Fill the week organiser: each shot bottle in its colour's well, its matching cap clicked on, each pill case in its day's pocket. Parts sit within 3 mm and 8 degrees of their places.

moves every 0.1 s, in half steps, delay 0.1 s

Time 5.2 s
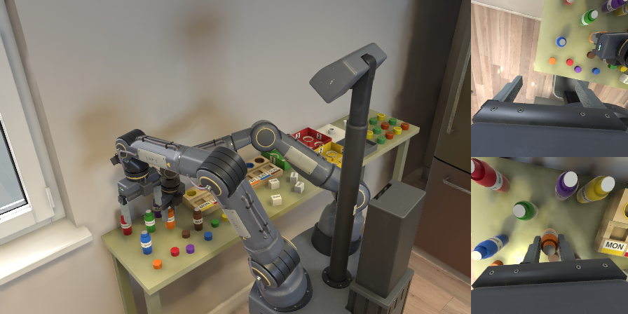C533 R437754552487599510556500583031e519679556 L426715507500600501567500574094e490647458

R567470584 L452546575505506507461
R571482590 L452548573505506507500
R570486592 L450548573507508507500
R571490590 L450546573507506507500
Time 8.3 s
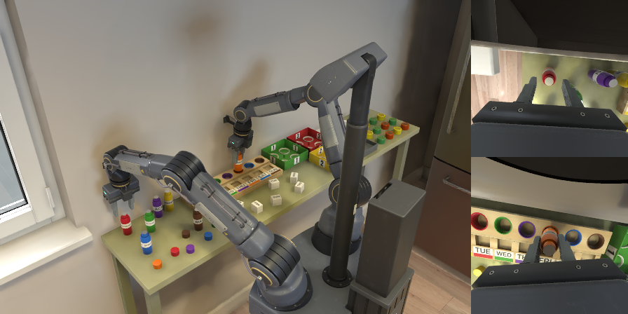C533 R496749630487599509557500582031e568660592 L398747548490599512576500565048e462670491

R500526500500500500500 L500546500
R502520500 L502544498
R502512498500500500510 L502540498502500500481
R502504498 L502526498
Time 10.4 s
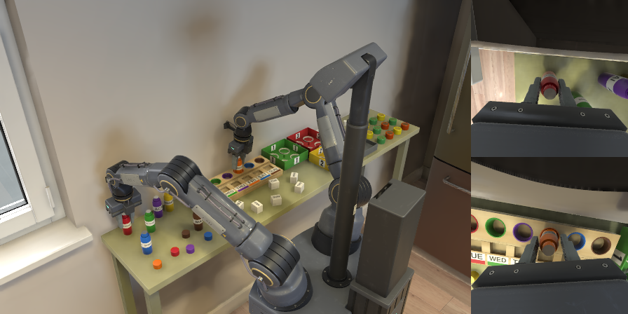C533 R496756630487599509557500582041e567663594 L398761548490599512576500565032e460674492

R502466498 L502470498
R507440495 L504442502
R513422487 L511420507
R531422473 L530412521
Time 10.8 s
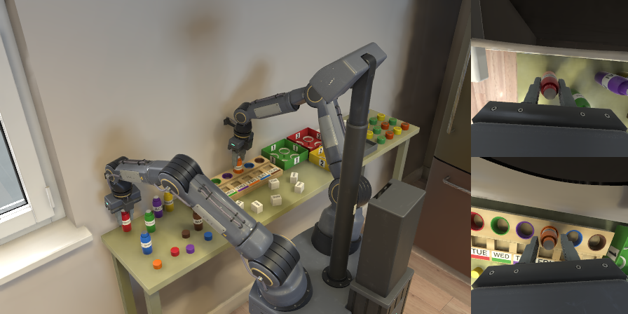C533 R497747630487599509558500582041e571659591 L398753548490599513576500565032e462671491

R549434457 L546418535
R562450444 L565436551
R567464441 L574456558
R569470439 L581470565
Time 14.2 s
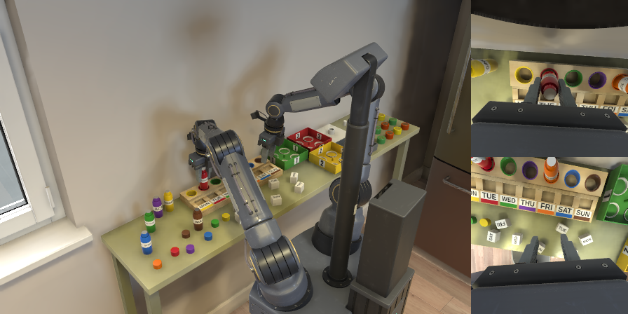C533 R524733605487599509557500582041e599646570 L463752602490599512577500564032e489671522

L500522498
L500512498500500500510
hold
hold
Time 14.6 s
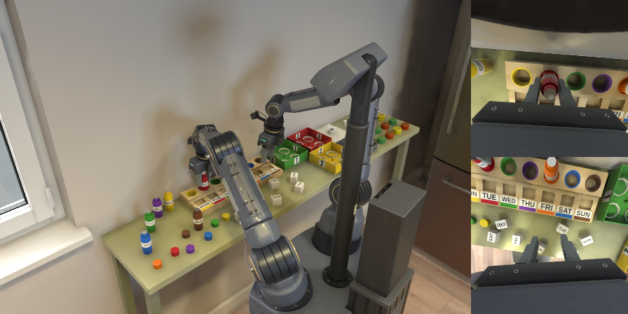C533 R524733606487599509557500582041e599646571 L463756602490599512577500564032e489672523

hold
hold
hold
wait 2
L500482496
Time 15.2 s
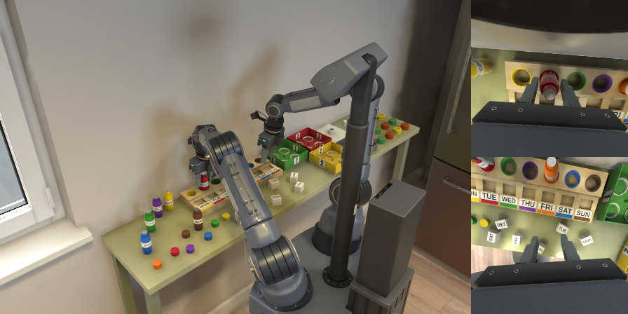C533 R524733606487599509557500582041e599646571 L463756602490599512577500564042e489672523

L500462496
L500434498
L498412496
L488402483
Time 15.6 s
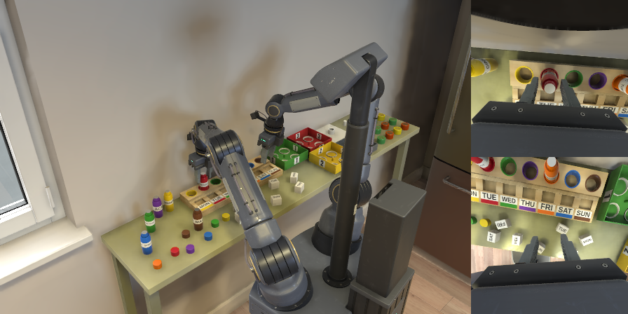C533 R524733606487599509557500582041e599646571 L463750602490599512577500564042e489670522

L474412465
R500498496 L454440443
L440470427500500500507
L434498420
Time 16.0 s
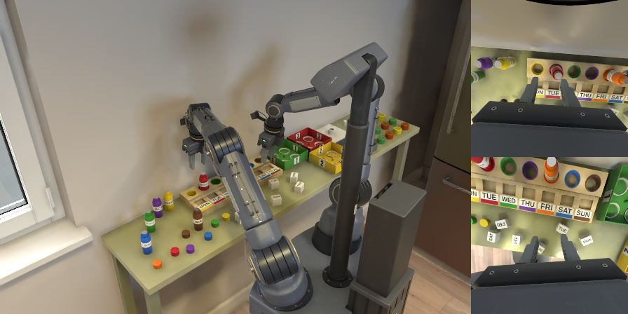C533 R524733606487599509557500582041e599646571 L457732596490599512577500564042e488664515

L434510420
L434518420
L432520420500498500500
L432520418
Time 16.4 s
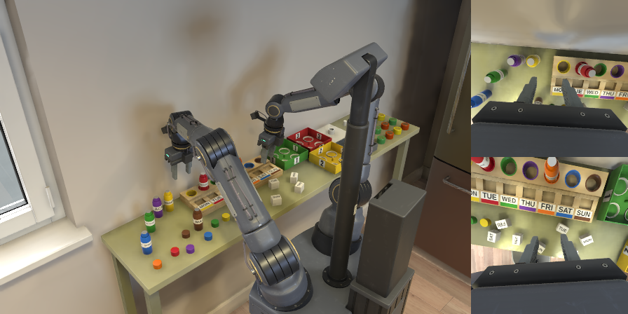C533 R524733605487599509557500582041e599646571 L442734578490599512577500564049e481659501

L432520418
L434522420
L436524423
L441528427
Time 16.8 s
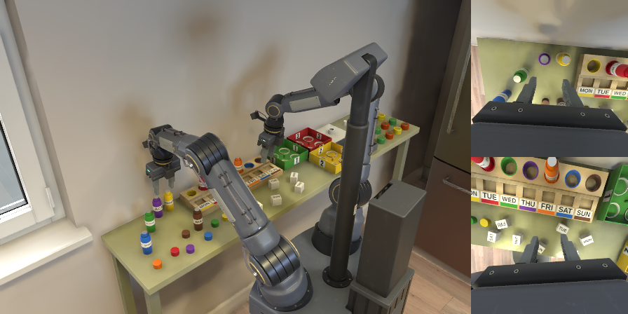C533 R524733605487599509557500582041e599646571 L430738564490599512576500565049e477658494

L450532438
L468532458
L484526480
L497514494
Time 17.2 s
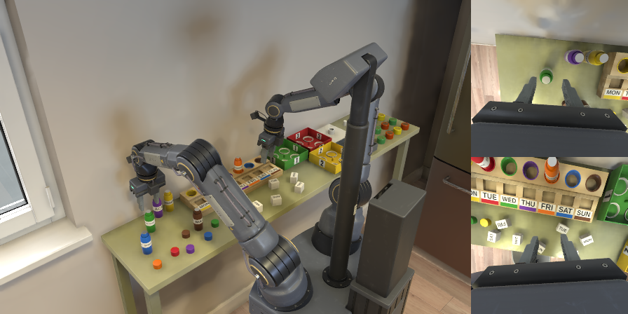C533 R524733605487599509557500582041e599646571 L419746551490599512576500565049e472660488

hold
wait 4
L502498500
hold
hold
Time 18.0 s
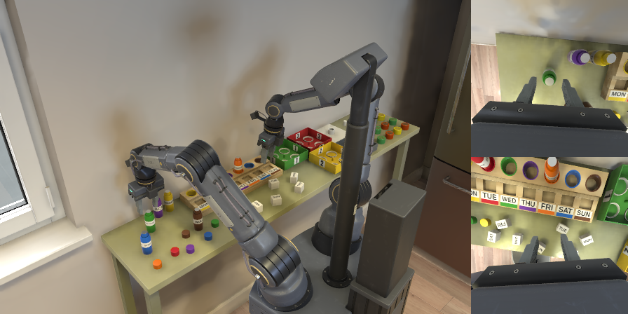C533 R524733605487599509557500582041e599646571 L418747551490599512576500565049e472660488

hold
L502512498
L502526498
L502542498500498500500
L500548498
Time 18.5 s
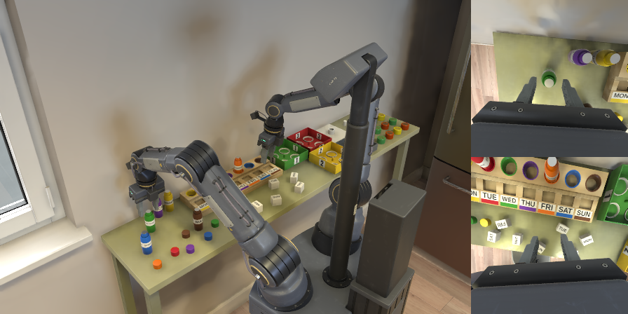C533 R524733605487599509557500582041e599646571 L418752551490599512576500565049e471661489

L502544498
L500538498500500502480
L502526500
L502514498
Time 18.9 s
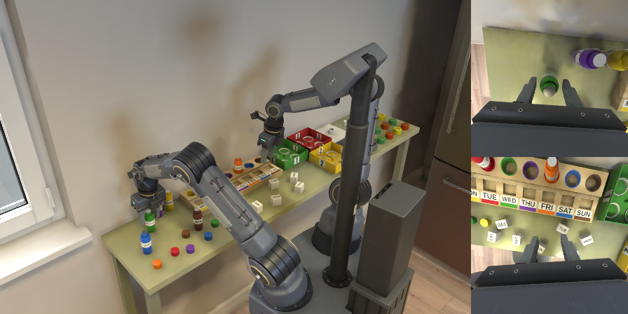C533 R524733605487599509557500582041e599646571 L418760551489599512575500566049e470663491

hold
L500500498
hold
hold
L502486500
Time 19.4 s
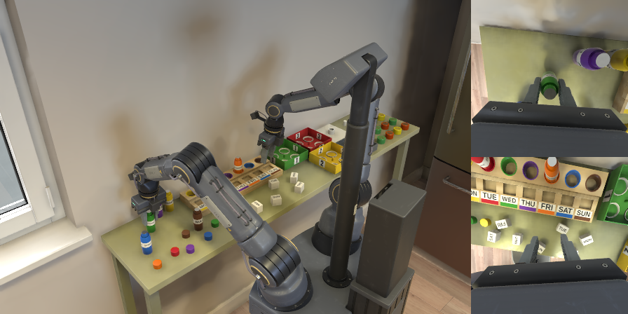C533 R524733605487599509557500582041e599646571 L419761551489599512575500566031e469664492

L510470503
L532454518
L559444533
L578446545
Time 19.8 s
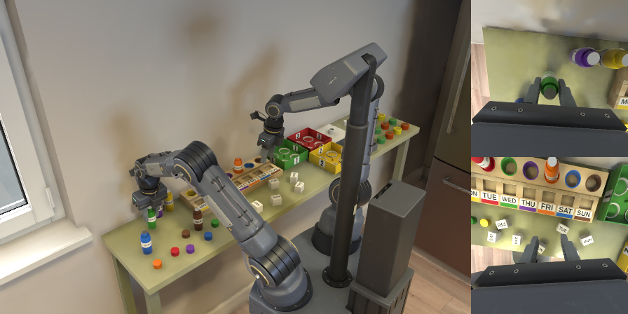C533 R524733605487599509557500582041e599646571 L423754553489599512575500566031e474660491

L589450552500502500500
L594456558
L592456560
L588458564
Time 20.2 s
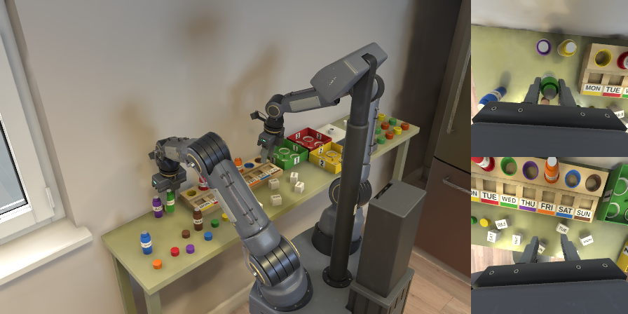C533 R524733605487599509557500582041e599646571 L438745563489599512576501565031e480656493

L583456569
L576456577
L572456582
L563458589
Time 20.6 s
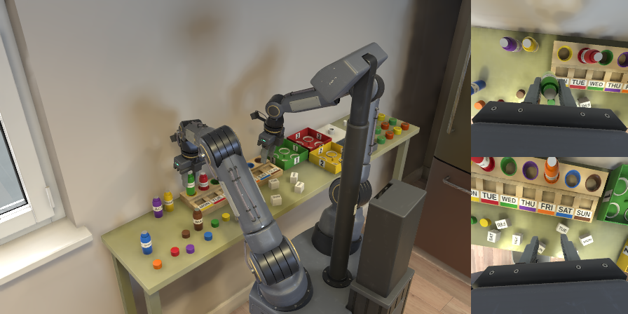C533 R524733605487599509557500582041e599646571 L455737577489599512576501565031e488655500

L556462595502502498500
L550472598
L550484600
L543522587
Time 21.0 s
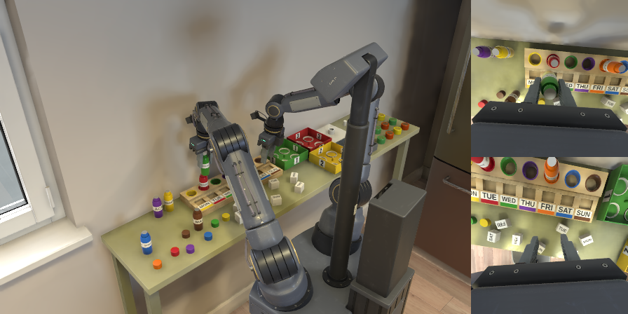C533 R524733605487599509557500582041e599646571 L467729596490599512576500564031e493661514

L531558566
L516582536
L507584513
L500570498
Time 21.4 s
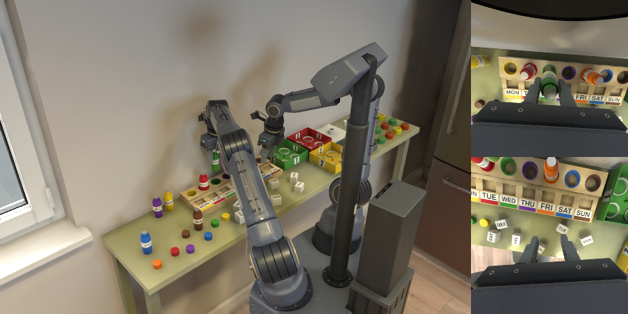C533 R524733606487599509557500582041e599646571 L474741611490599512577500564031e496674528

L498544496
L498520496
hold
hold
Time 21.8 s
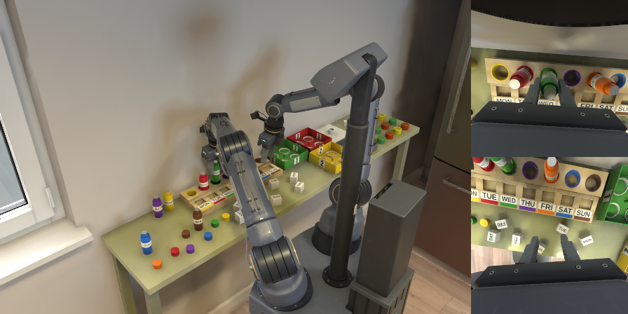C533 R524733605487599509557500582041e599646571 L474750611490599512577500564031e495675529

L500496498
L500498498
L500506498
L500516498
L500526498
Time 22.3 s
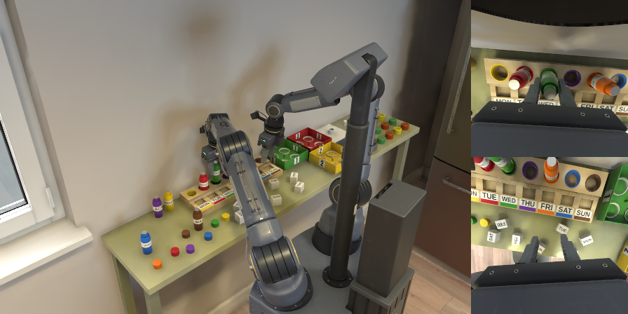C533 R524733605487599509557500582041e599646571 L474750611490599512577500564031e495675529

L500528496
L500522496
L500510498500500500510
L500504498
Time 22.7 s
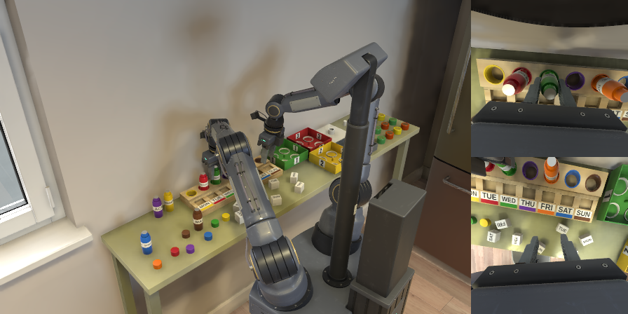C533 R524733605487599509557500582041e599646571 L474756611490599512577500564031e495677530

hold
hold
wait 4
L498498496
hold
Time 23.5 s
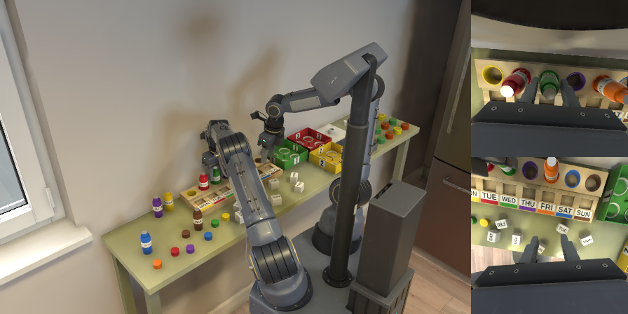C533 R524733605487599509557500582041e599646571 L474756611490599512577500564041e495677530

hold
hold
L500482496
L500460496
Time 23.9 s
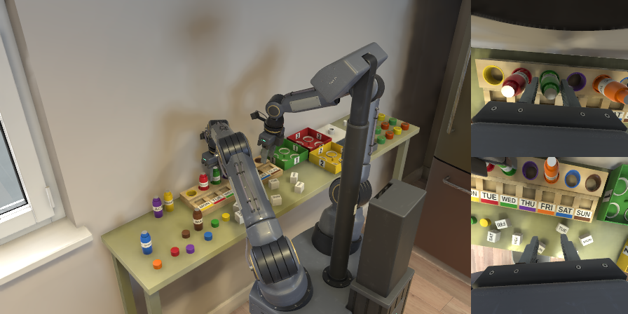C533 R524733605487599509557500582041e599646571 L474756611490599512577500564041e495676530

L502430498
R498496496 L498410496
R489494487 L484406478
R475492475500500500507 L466416458
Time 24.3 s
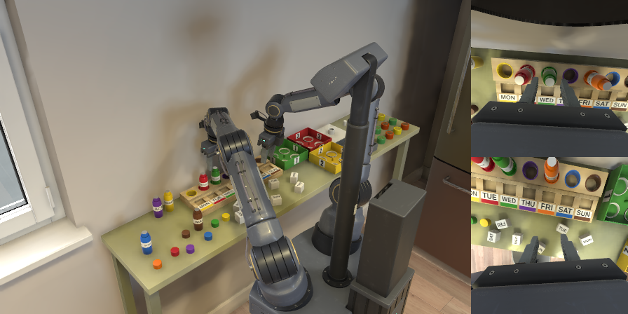C533 R523732605487599509557500582041e598646571 L473739610490599512577500564041e496672526

R449496454 L448432438
R428504438 L439448429
R417512429 L434456424
R415514426500498500500 L434462422
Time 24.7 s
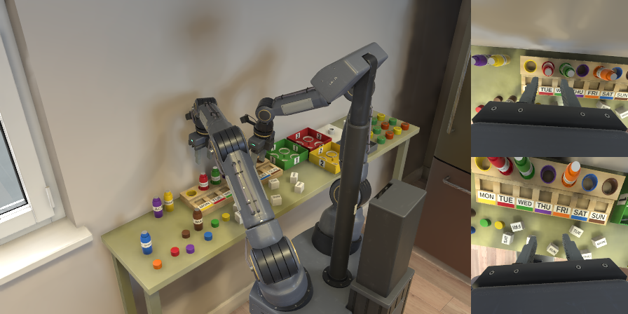C533 R510733594487599509557500582048e589647574 L461728597490599512577500564041e491663515

R416512424 L434464420
R416512424 L434466420
R414514424 L432464420
R417514429 L434466422
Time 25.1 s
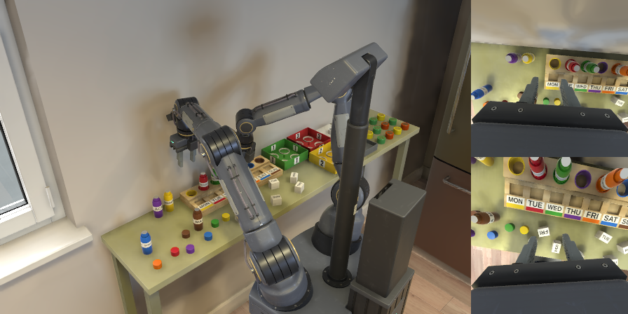C533 R495736581487599509557500582048e577649576 L449721583490599513577499564041e487659505

R415514426 L432464420
R417514429 L434466422
R415516426 L434466422
R417516427500498502500e412534476 L434468422
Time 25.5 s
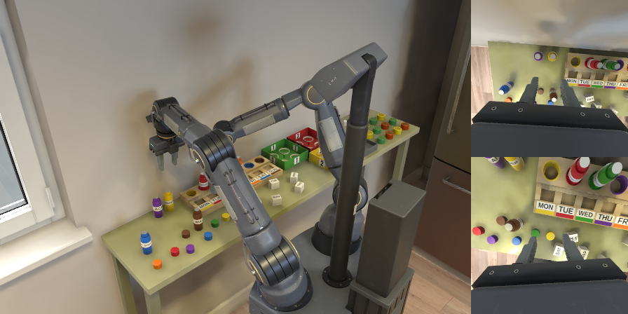C533 R477739566488599509557500582048e559653573 L435715567490599512577499564041e483655494

R425522434e420536477 L440476427
R436528443 L445486436
R458528463 L463500456
R480524482 L480510476
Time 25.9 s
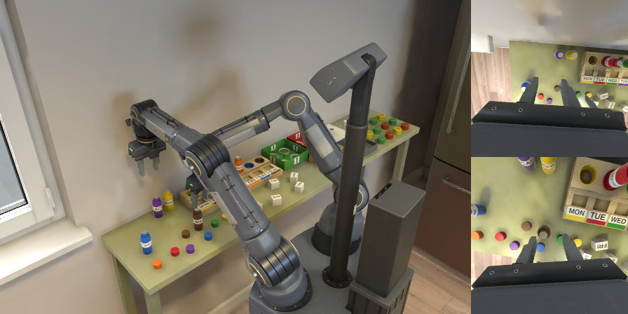C533 R462744553487599509556500583048e542659568 L422711553490599513577499564041e480655487

R496514496 L497510492
L502504498
R502500500500500500500 L504500498500500502500
L502498500
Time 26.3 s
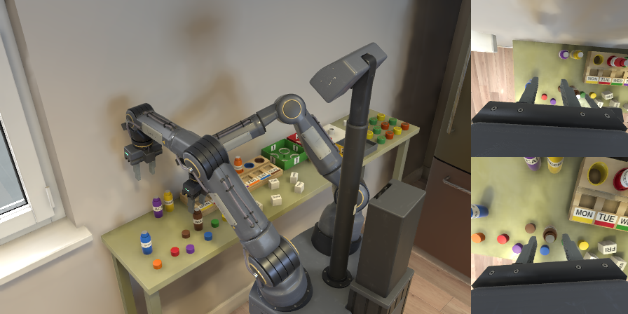C533 R460747552487599509556500583048e539661566 L420713551490599512577500564041e479655485

hold
hold
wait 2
R504498500 L506498501
R506498503 L506498503
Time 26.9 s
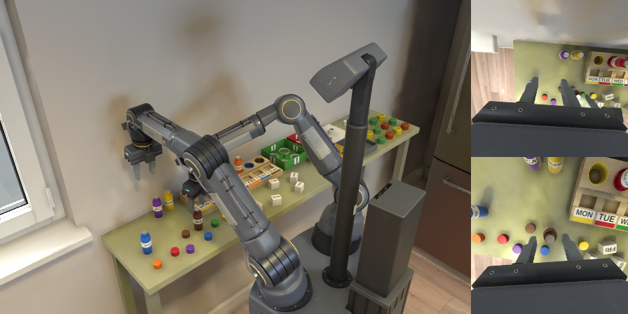C533 R460747552487599509556500583048e539662566 L420713551490599512577500564041e479655485

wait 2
R502498498
hold
R502506498
R502518500
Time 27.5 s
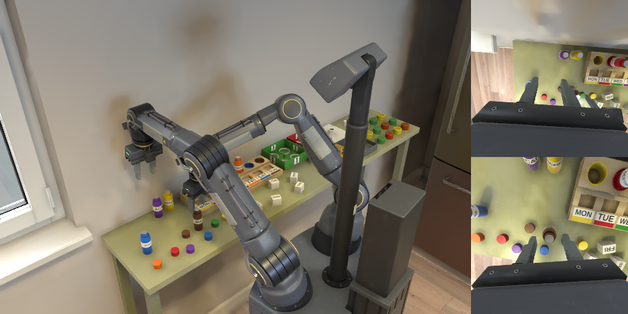C533 R461747552487599509556500583048e539661567 L421713551490599512577500564041e479655485

R502534500
R502544500
R502546500
R504542500
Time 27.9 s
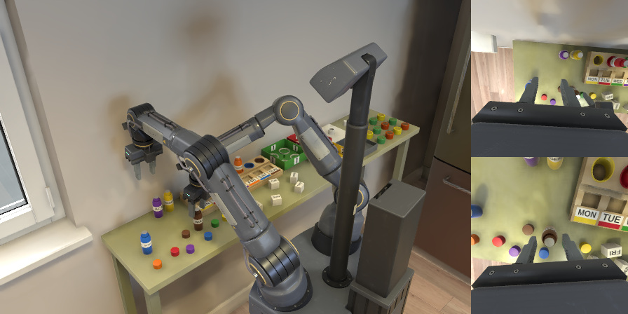C533 R460753552487599509556500583048e537663567 L421713551490599512577500564041e479655485

R504530500500500500480
R502518498
R502508500
R502502500
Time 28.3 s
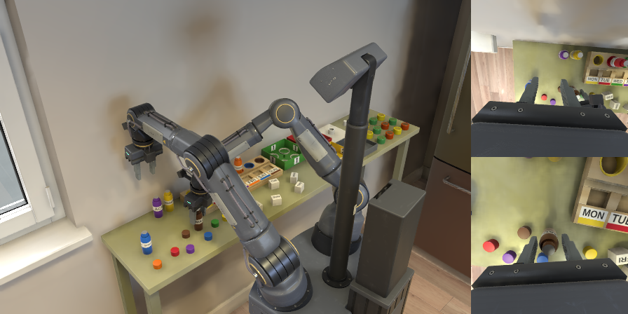C533 R461760552487599509556500583033e534665567 L421713551490599512577500564041e479655485

hold
hold
hold
R502488498 L503504510500504500500
R504474500 L504512523502510502507
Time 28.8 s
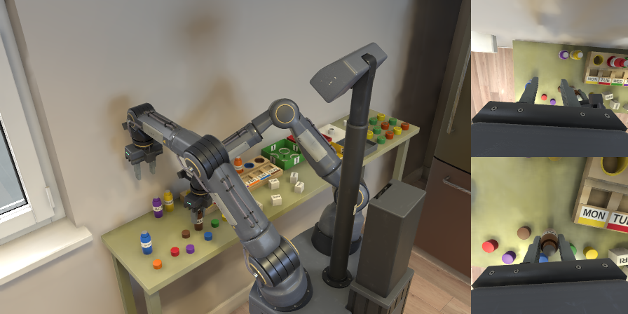C533 R461760552487599509556500583031e534665567 L421713552490599512577500564041e479655485

R515452514 L506532541508528505500
R531440530 L506552555511546507500
R551448552 L505564561515556508500
R567470568 L507568561517558508500
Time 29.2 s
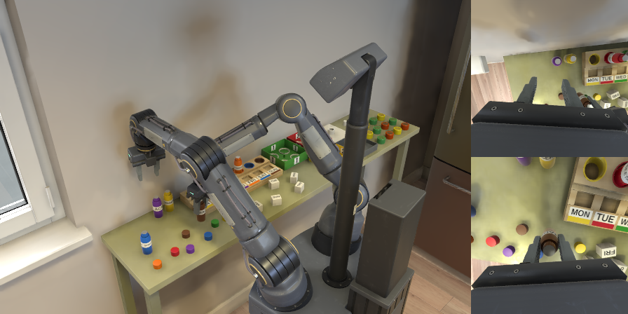C533 R464751556487599509556500583031e540661568 L421721561490598520590500544048e477657488

R572486576 L507570551517558506500
R576490579 L508576541518558504500
R572494580e568486538 L505576525514548502500
R572494582 L505572513512536501500
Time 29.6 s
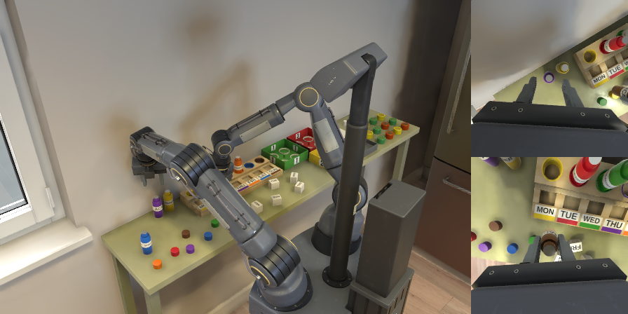C533 R481748574487599509556500583031e558655577 L422738571499594535600500501048e467664489

R567494586500502500500 L506556505506520501500
R563494585 L504532500
R563494589 L502514498
R559494589
